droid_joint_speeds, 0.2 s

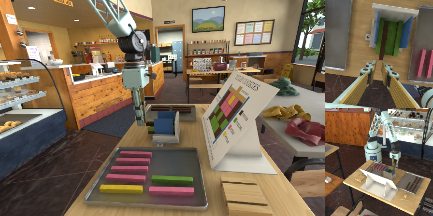R joints -26 33 110 0 37 60, 676 309 72, 1 0 -100, -56 -83 -1, 21. Torso joints 58. Base. Camera 489 -356 367, 38 86 -33, 90 -42 -5

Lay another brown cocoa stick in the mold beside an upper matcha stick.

[0.04, 0.05, -0.12, 0.00, 0.07, -0.04, 0.88, 0.000, 0.000, 0.000, 0.00]
